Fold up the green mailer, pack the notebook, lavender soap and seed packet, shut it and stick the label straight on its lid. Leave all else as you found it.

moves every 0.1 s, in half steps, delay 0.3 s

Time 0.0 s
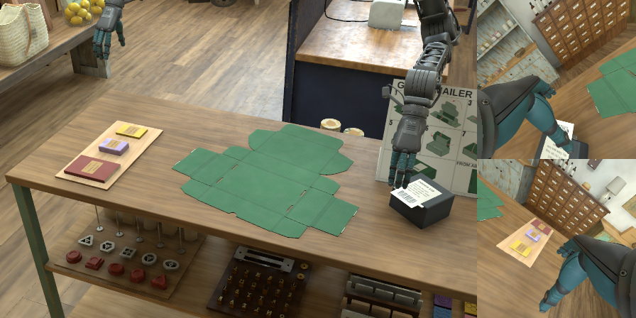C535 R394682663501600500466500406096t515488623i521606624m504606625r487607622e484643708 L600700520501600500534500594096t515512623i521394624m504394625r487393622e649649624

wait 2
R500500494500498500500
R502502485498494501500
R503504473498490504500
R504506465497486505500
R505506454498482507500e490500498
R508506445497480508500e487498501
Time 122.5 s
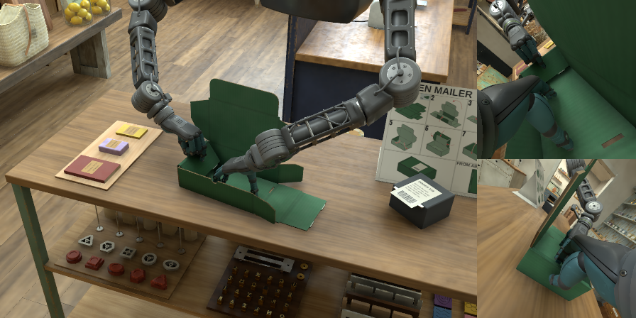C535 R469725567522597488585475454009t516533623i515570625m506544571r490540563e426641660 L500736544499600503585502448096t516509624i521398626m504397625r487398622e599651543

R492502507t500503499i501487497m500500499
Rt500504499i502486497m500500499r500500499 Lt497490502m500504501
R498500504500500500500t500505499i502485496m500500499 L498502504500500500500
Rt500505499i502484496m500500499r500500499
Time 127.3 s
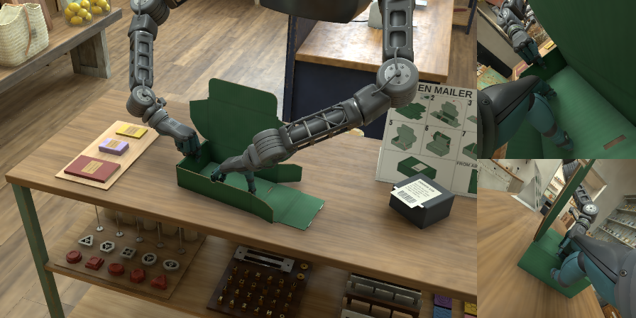C535 R466727568528595484583468455000t518544620i516566626m507545563r490544556e428645661 L498736545499600504585503447095t516509624i521398626m504399625r487398622e598651543

R504520505500502497500 Lt503501500
R504512505498500494500
R504504505498500494500 Lm500498500
R504496505496502493500 Lm500499500
R503488503496502493500
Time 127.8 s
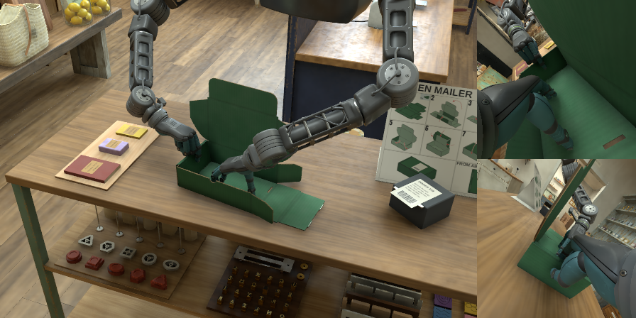C535 R466727568530594484583466455000t518544620i516566626m507545563r490544556e428645661 L498736545499600504585503447095t515508624i521398626m504397625r487398622e598651543

R503482503495500491500 Lm500501500
R500476503495500491500t502523488i505470486
R498478504496500493500 Lt503504499
Lm500503502
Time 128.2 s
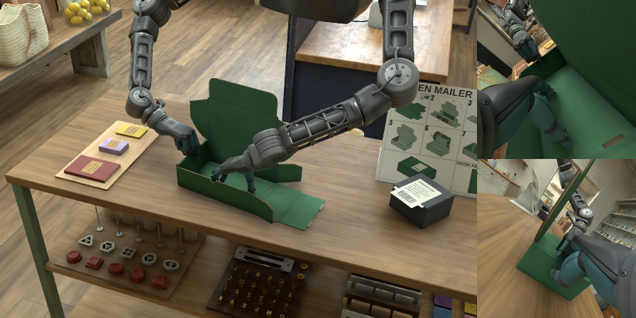C535 R467726568534592481581461456000t517543621i516561625m507545563r490544556e428647663 L499735544499600503585502447095t515507625i521398626m504396625r487398622e598651543

Li500501500m500504502
hold
R497494503501500502500 Lm500505502
R498498501504500507500 Lt503504499m500506503
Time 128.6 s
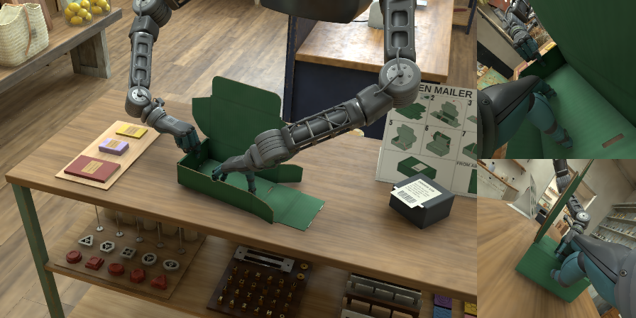C535 R467724568538590480579457456000t517543621i516561625m507545563r490544556e428647664 L499735544497600504585505447095t515507625i521398626m504395624r487398622e599651543

R501502502506500510500
R501506502508500512500 Lm501506502
R501506502505500509500t503524487i505471486 Lt503503499
R501508502502500506500
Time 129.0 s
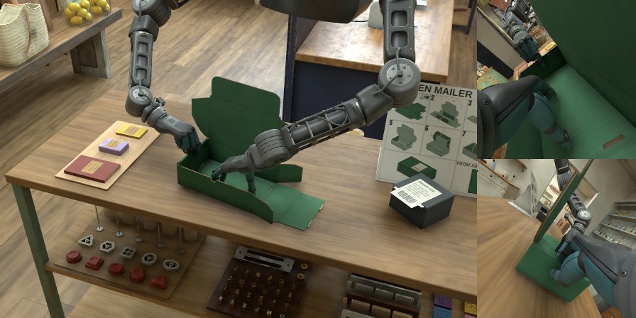C535 R467724568534592481581461456000t517543621i516561625m507545563r490544556e428646663 L498735545497600504585505447095t515508624i521399626m504397625r487398622e599651543

R501512502 Lm501505500
R501516502
R503520503 L524532503t503501500
R504524502 Lt503500500
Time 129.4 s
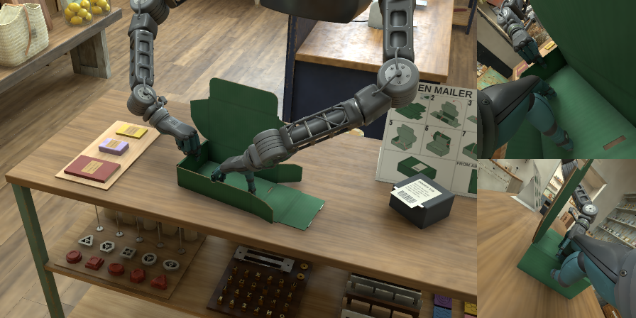C535 R467726568528595485583468454000t517543621i516561625m507545563r490544556e427644661 L498735545498600504585504447095t515509624i521399626m504398626r487398622e598651543

R504528502t501520490i506468484 Lt503499500
R504532502
R505534503 Lt502498501
Lt502497501
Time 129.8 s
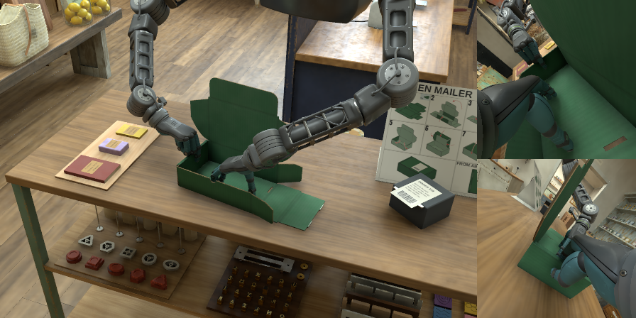C535 R467727568528595485583468455000t518545620i516562625m507545563r490544556e428645661 L498736545499600504585503447096t515510624i521399626m504399625r487398622e598651543

hold
Lt502496501
hold
Lt502495502
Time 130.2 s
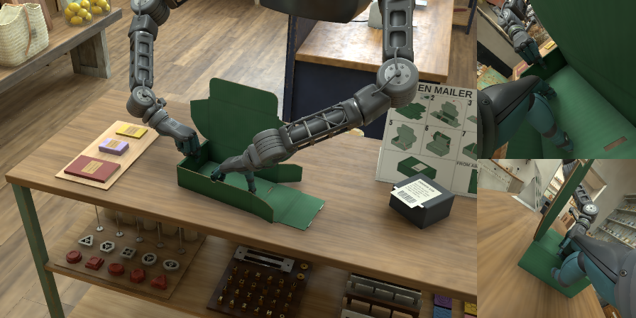C535 R467727568529595485583467455000t518546619i516562625m507545563r490544556e428645661 L498736545499600504585503447096t515510623i521399626m504399625r487398622e598651543

Rt501517492i505470486m500500499 Lt502493502i500502500m500506500r500502500
R507524502504502507500t500508497i502486495 L523512499t500485501i500511500m500513500r500512500
R510514502508502512500t500499500i500501500m500500501 L522488494t500487501i500511500
R511504501510502515500t500497500i500502500m500500501 L519468489510492502500t501489500i500510499m500512500r500511500
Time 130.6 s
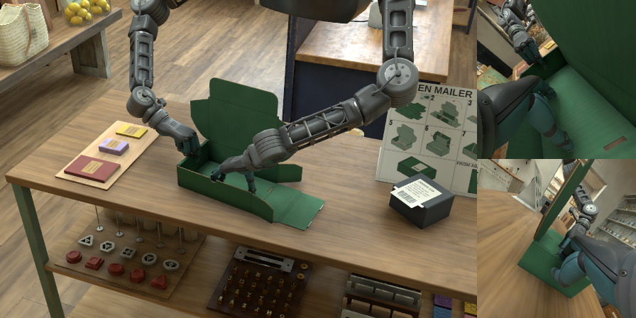C535 R467727568529595485583467455000t518546619i516562625m507545563r490544556e428645661 L498736545499600504585503447096t515509624i521399626m504398625r487398622e598651543

R513494499509502513500t500496500i500503500m500500501 L513454481514484504500t501491499i500510499m500512500r500512500
R510480502506502510500 L522458470517476501500t500490500i500511500m500512500r500512500e536480490
R503464503505502509500t500499500 L526464469520470501500t500489500i500511500m500510500r500511500
R493454504t500497501i500499500m500499501r500499501 L526466469521470500500t500490500i500505500r500505500
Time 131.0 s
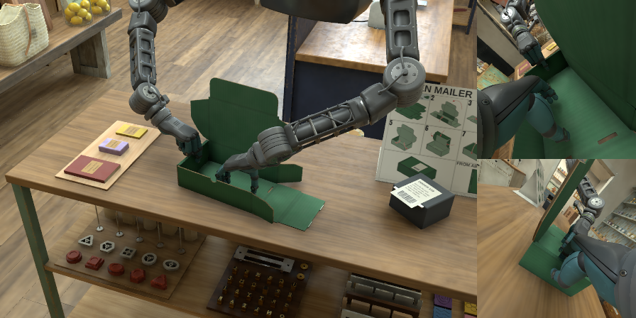C535 R467727569521597489585476453000t518543620i516565626m507546564r490544556e426643660 L501731543499600508587504451068t515496625i521412625m504413625r488411622e601650542

R493448504503500503500t499494503m500499504r500498504 L528468468521470500500t500497500i500504500r500503500
R500454497503500503500m500499504 L528468468521468500500t500497500
R515462481504498505500t498494502i499500500m500499505r500499505 L528470468521468500500t500494499i500505500m500503500
R534476465505496506500t498494502m500499505r500499505 L528470468521470500500t501481496i500511498m500506498
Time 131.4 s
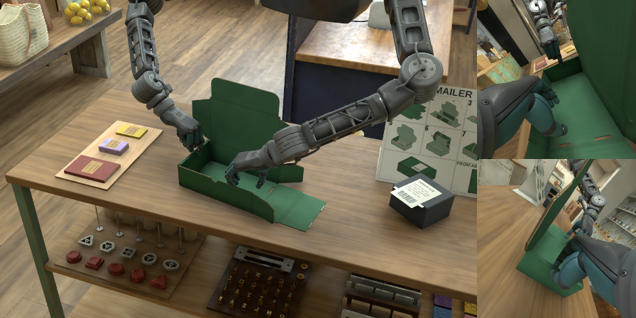C535 R467719569515598492586482451001t518540620i516566626m507545564r490543556e423636661 L507723537496598521595510471045t515484625i521423625m504424625r488423622e610647540

R547488451508496509500t498494502m500499505r500499505 L528472465520470499500t500499500i500499500m499500500
R556496443511498509500t499495502r500499504 L525476465521468497500
R559498440511498509500m499500502 L519480464521468500500t499510502m500496501
R541498459507498508500t500498500m499500502 L514486464521470500500e517490498
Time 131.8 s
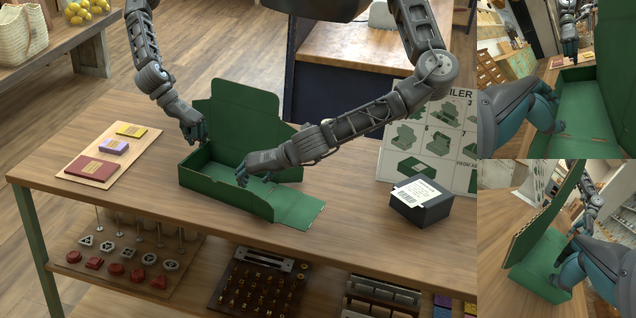C535 R471712565511599495587488452007t516533623i515566626m507543571r490541562e422631657 L512716530490593535599512496028t516473623i521431624m504428624r488424622e618644540

R517500483r500500501 L511492464520470499500
L504498465520468499500
L502504463521468500500
R501500502 L500506460521468500500
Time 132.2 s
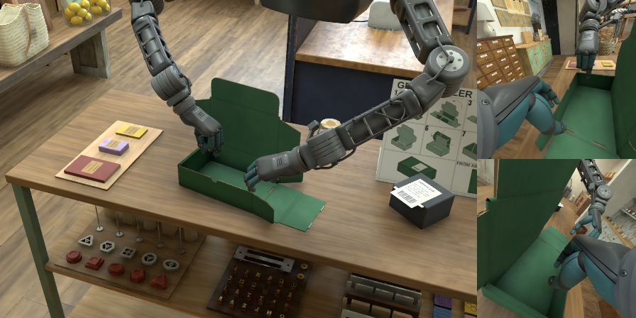C535 R481711555505600502588496453011t515529624i515566626m506543574r490540565e427631641 L516711523482587546597509521042t515481625i521425625m504425625r488424622e624642540

L496508459520468499500
L493512458520470499500
L494512460520470499500
L494512460520468499500
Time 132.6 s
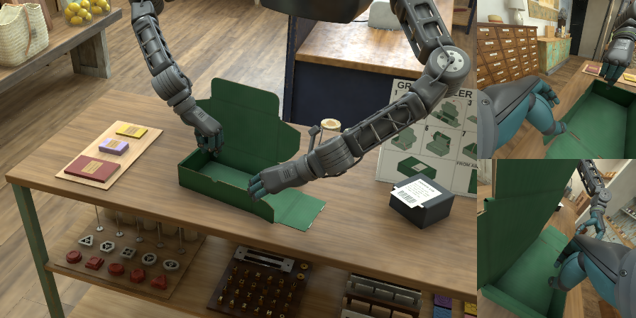C535 R481711555505600501588496453012t515528624i515566626m506543574r490540566e427631641 L515712515471579553589503545042t515481625i521425625m504425625r488424622e624642541

L494512460520468499500
L494512460521468500500
L495510461518468500500
L498508473513478499500e489496496
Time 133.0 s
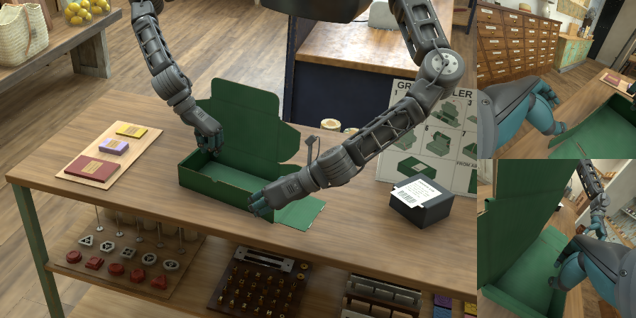C535 R481711555505600501588496453012t515528624i515566626m506543574r490540566e427631641 L514714506459571557576493564042t515481625i521425625m504425625r488424622e621644541

hold
hold
hold
hold
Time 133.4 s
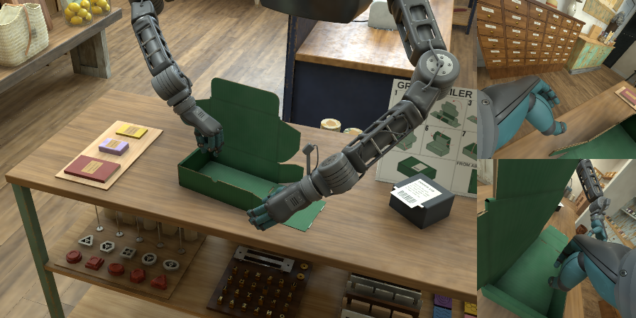C535 R481711555505600501588496453012t515528624i515566626m506543574r490540566e427630641 L512715500449565556563484576042t515481625i521425625m504425625r488424622e618645540

hold
R499500498
hold
R500500497
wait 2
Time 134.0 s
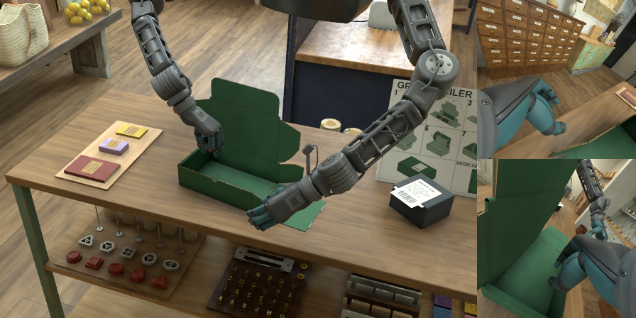C535 R481711555505600501588496453012t515528624i515566626m506543574r490540566e427630641 L512715500449565556563485576042t515481625i521425625m504425625r488424622e618644540

R498500501501500502500
Ri500501500
Rt500494502i500508502m500500507r500499502
Rt499481503i500522502m499509528r500499518
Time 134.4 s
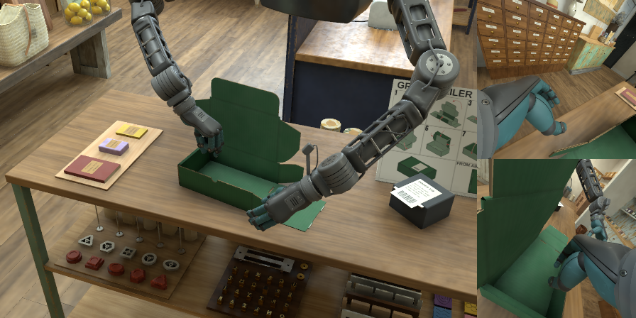C535 R481711554505600501588496453012t515528624i515566626m506543574r490540566e428631641 L512715500449565556563485576042t515481625i521425625m504425625r488424622e618644540

Rt500470501i502528500m498535546r498514543
Rt500468497i504527497m498559542r497546553
Rt501476496i504519497m499554523r497560538
Ri504512498r500549514
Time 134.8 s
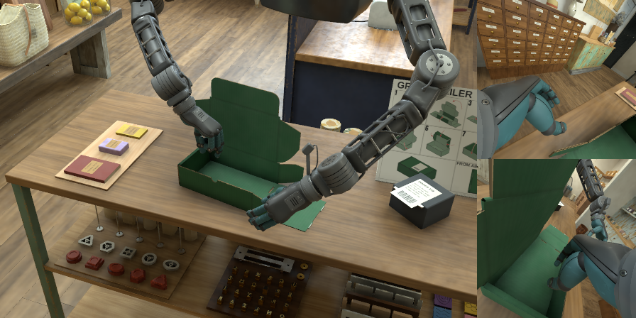C535 R481711555505600502588497453023t515521626i515575628m506543583r490539570e428630641 L512715500449565556563485576042t515481625i521425625m504425625r488424622e618644540

Rm500512500r501523500
Rm500504500r500513498
R500512500t500501500i500497501m501500500r500503499 L500508500501500502500
R500544500t500511503i500494502m500496500 L498532501504500505500
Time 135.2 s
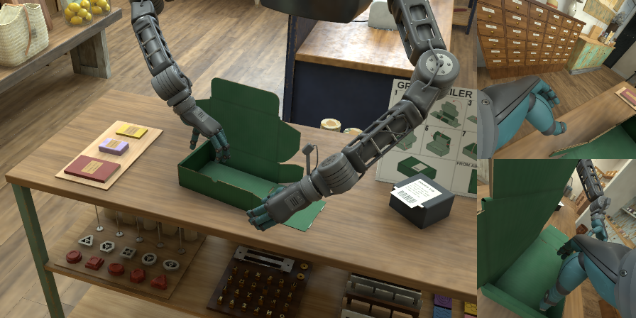C535 R481711555505600502588497453096t515489623i520605625m504602626r487594624e428630641 L512715500449565556563485576042t515481625i521425625m504425625r488424622e618644540

R500574500t500505502i500497501 L497554503505500509500
R500584500t500514503i500496501m500498500 L494564505506500510500
R500580500t500498500i500503499 L495558504505498509500
R498566501t500503501i500501500m500499500 L497532503
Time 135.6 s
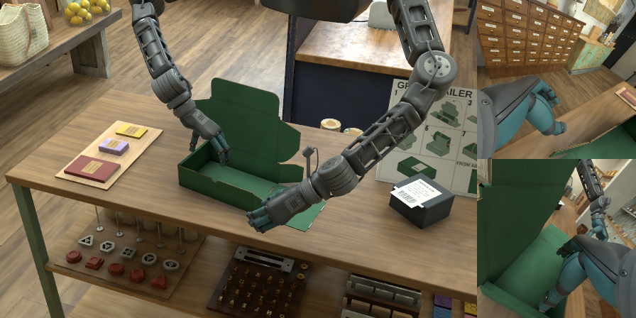C535 R481715554505600502588497453096t515490624i521601626m504604625r488603622e429632640 L512718499448564557564485576042t515481625i521425625m504425625r488424622e617647541

R500552500t500508501i500497501m500496500
R500542497t500515502i500492502m500494500
R499534498m500496500
R497528505t498494498i500505498m500503499
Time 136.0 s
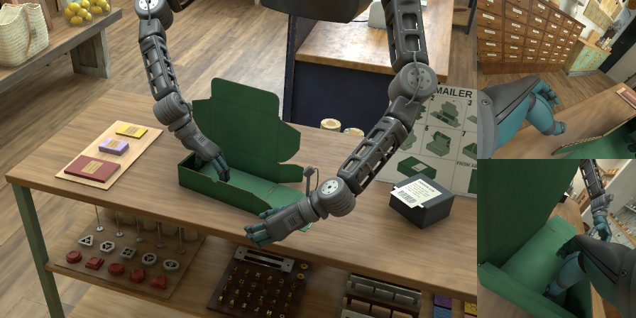C535 R481732555505600502588497453091t515496625i521601626m504602626r488602622e435641638 L511729501444558559564486575042t515481625i521425625m504425625r488424622e609655547

R499528511499498498500t495493498i500507498m500504500
R499528511t494492498i500508498m499505501
Rt493493498m500506501
Rt492494498i500500499m500508501
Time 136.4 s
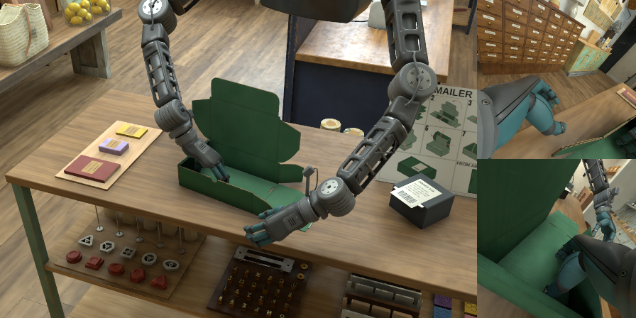C535 R481735553503600502588498453083t520498626i521595627m505597625r488602622e437643636 L510728500443558558564486576042t515481625i521425625m504425625r488424622e609655547

Ri500498500m499509500
Rt491493497i500499500m499510500 L501500502
Rm499511500 L503500503
Rt491494497
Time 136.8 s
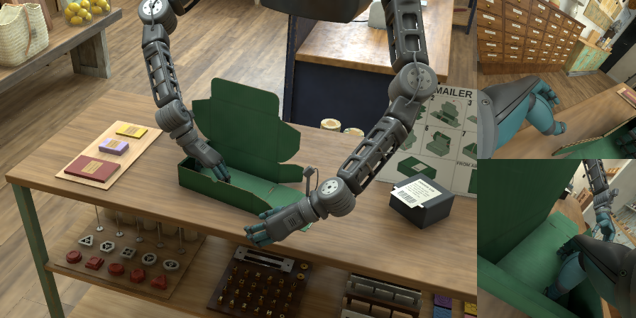C535 R482735553504600501588497453090t519494625i521602625m504596625r488602622e437644636 L511728500444558558564486576042t515481625i521425625m504425625r488424622e609655547

Rt491495498m500508501
hold
Rt493498499
Rt494499499 L509500516501502502500
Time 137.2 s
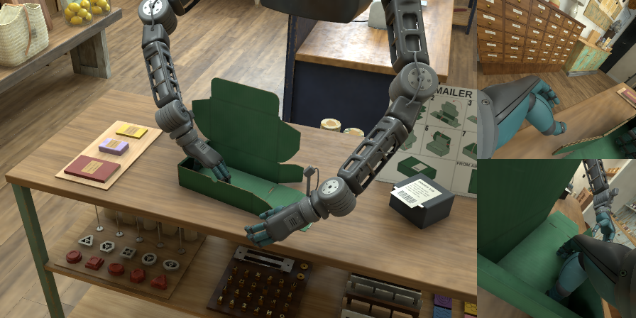C535 R481736553504600501588497453096t515490623i521601625m504602624r488602622e437644637 L511728500444558558564486576042t515481625i521425625m504425625r488424622e609655547

Rt494499499m500505501 L520498535504504505500
Rt494499499 L531500547504502505500e555502511
Rt494500499 L532500549e560496511
Rm500504501 L528500550e555496511
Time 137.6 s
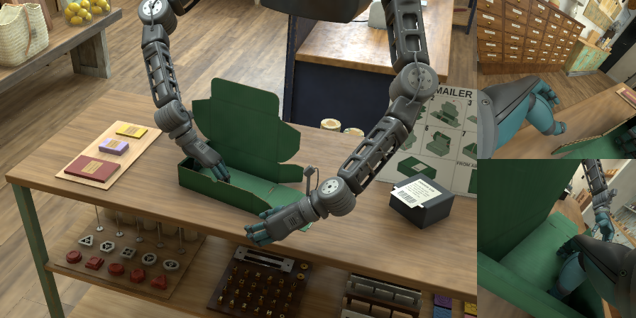C535 R481736553505600501588496453096t514490624i521601625m504603625r488602622e437644637 L511728501444558559565486575042t515481625i521425625m504425625r488424622e610655547

Rt495501500 L520502554e547496512
Rt495502500 L506502556e535498509
Rm500503501 L493502556e522498507
Rt495502500 L479502552t501503500
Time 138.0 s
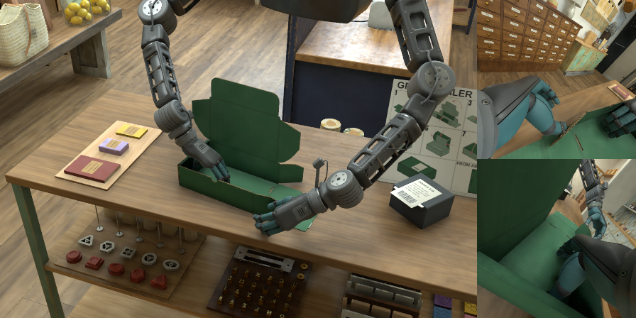C535 R481736553505600500588496453096t514490623i521601625m504602625r488602622e437644637 L517728512443556560565486575041t515480624i521425625m504425625r488424622e622655549

Rt495503500 L467500545
Rt495503501 L456500538t501503500
Rt495504501m500502501 L452500534
L467502526i500502500m500501500
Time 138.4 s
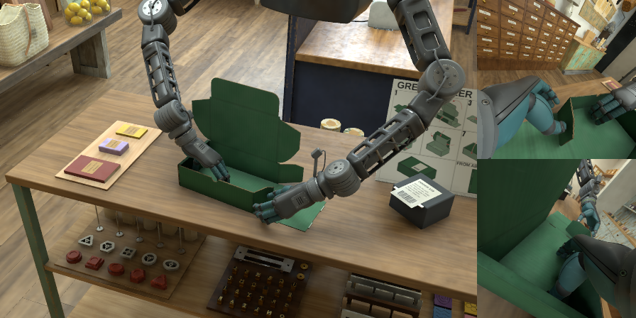C535 R481736553505600500588496453096t515490624i521601625m504603625r488602622e437644637 L516728523443556560565486575041t515480624i521425625m504425625r488424622e628655551

Rt495504501 L486500515m500502500
Rm499502500
Rt499506501i500497501m499500500 L500502506i501503500r500501500
Rt500510502i500495501m500498500 Lm500503500
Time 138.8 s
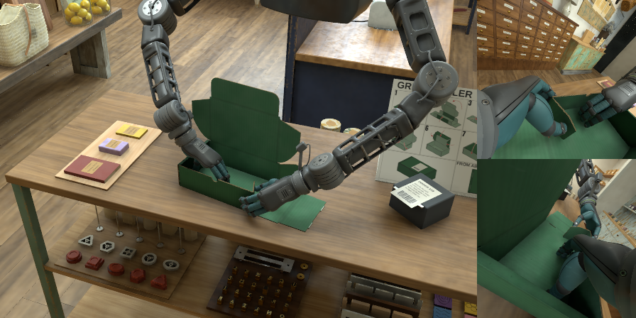C535 R481736553505600500588496453096t515491624i521601625m505603626r488602622e437644637 L507728529443556560565487575044t515483624i521423625m504423625r488424622e624655550

Rt500513503i500494502m500497501 L498502504t501499500
Rt500512503i500497501 L495502504i500503500
Rt500509502i500499500m499497501 L493500504
Rt499509502 L491500502t501498500
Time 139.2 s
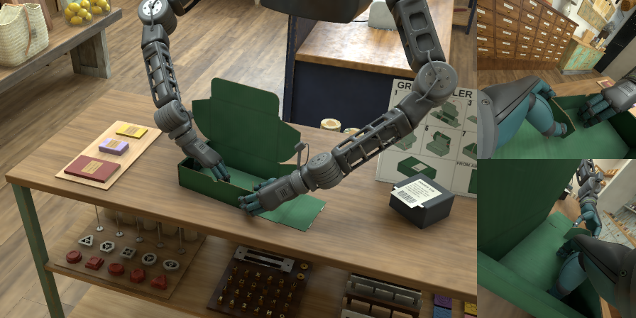C535 R481736553505600501588496453095t515490624i521599626m505603625r488602622e437644637 L507728529443556560565487575044t515483624i521424626m504424625r487424622e623655550

Rt499514502i500497500m499495501 L493502501
Rt500518503i500496500m499495501 L494502500
Rt500517503i500497500 L493500498t501498500i500499500m500499500
Rt500515503i500499500 L493500498t501498500i500498500
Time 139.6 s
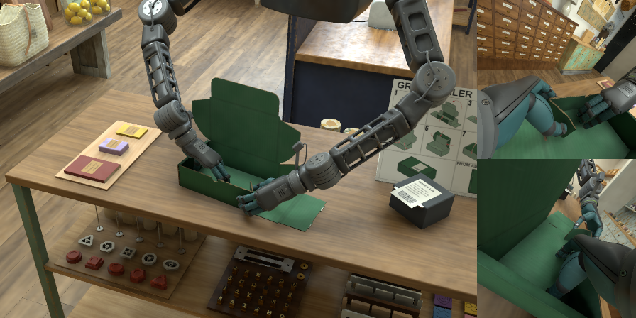C535 R481736553505600501588496453093t516491624i521596627m505603625r488602622e437644637 L506728529443556560565486574042t515483624i521426626m504426625r488425622e622656550

Rt500514503m500496501 L494500500
Ri500501500 L496500498
L495500497
Ri500499500 L493502498
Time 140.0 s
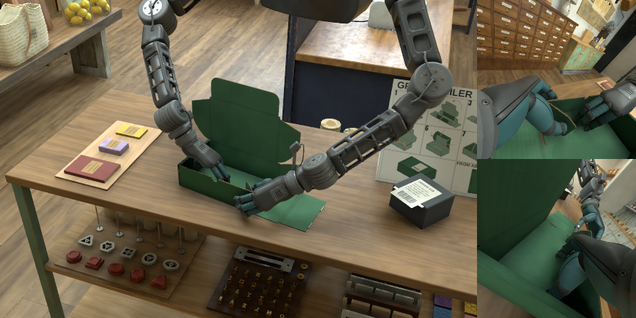C535 R481736553504600501588496453092t516491624i521594627m504603625r488602622e437644636 L504728529443555561566486574042t515482624i521426626m504426625r488425622e620656549

Rt500516503m500495501 L494502500t501498500
Rt500517503i500496500 L494500500
Rt500515502i500497500
Rt500514502i500498500
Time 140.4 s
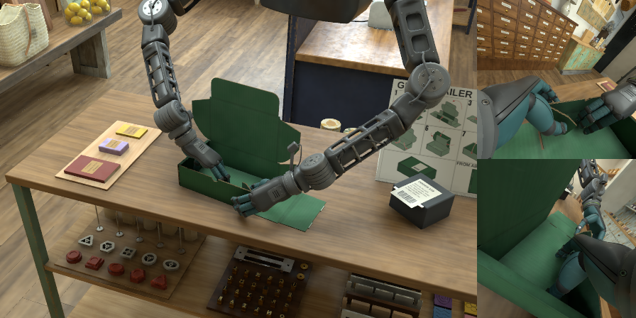C535 R481736553504600501588497453092t516492624i521596627m505603625r488602622e437644636 L502728528443556560565486574042t515482624i521425626m504425625r488425622e619656549

Rt499512502i500499500m499496501
Rt499510502i500501500 L501502502
Rt499507502i500502500m499497501 Lt500499500
Rt499505502
